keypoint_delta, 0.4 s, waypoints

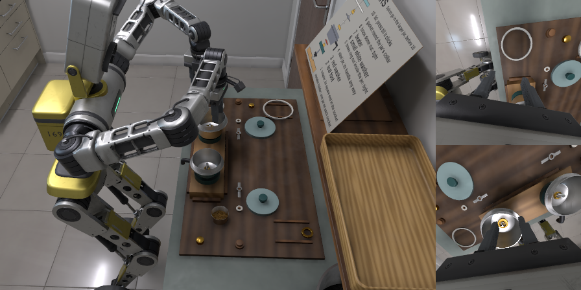R 4 852 1018, 4 100 -5, -29 -4 -96, 42. L -57 866 1215, 0 100 0, 94 0 -35, 55. Base. Camera 1880, 0 70 71, 100 -1 0

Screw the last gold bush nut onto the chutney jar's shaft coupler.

R557491422538498475513490468 L509494455483500559519501440 B500500500
